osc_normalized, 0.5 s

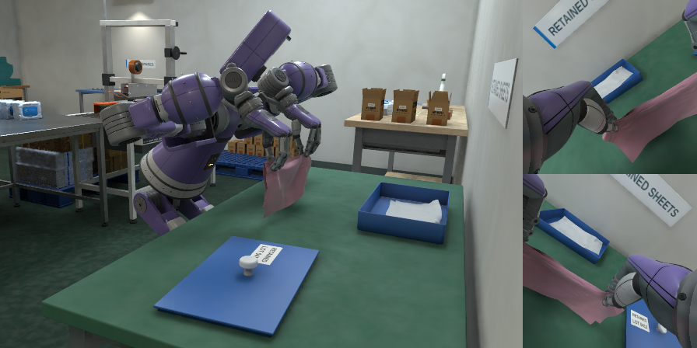R 494 -321 151, 5 1 -100, 99 12 6, 0, tips 13 36 126, 19 49 125, 3 47 126, -12 47 122. L 478 -129 150, 5 1 -100, -99 -13 -6, 0, tips 15 -35 126, 20 -49 125, 4 -48 126, -12 -47 122. Base. Camera 1013 -1239 386, -51 83 -24, 85 53 3

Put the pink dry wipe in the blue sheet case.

[0.465, 0.412, 0.095, -0.008, 0.010, 0.015, 1.00, 0.000, 0.000, 0.000, 0.000, 0.000, 0.000, 0.000, 0.000, 0.000, 0.000, 0.000, 0.000, 0.439, 0.408, 0.094, 0.000, 0.000, 0.000, 1.00, 0.000, 0.000, 0.000, 0.000, 0.000, 0.000, 0.000, 0.000, 0.000, 0.000, 0.000, 0.000, 0.000, 0.000, 0.000]
